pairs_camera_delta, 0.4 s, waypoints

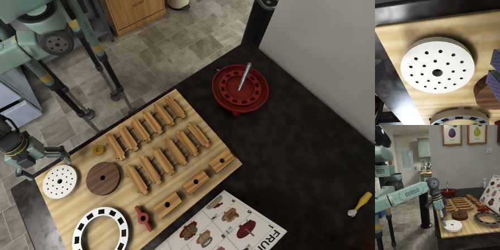R -487 156 724, 13 60 79, 87 -46 20, 120. Base. Camera 1551, 0 -41 -91

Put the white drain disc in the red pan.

position x=+10 y=+29 z=+30 rotation rx=-0.1 ry=+0.0 rz=+0.1 | base forward=+0 left=+0 turn_left=+0.0
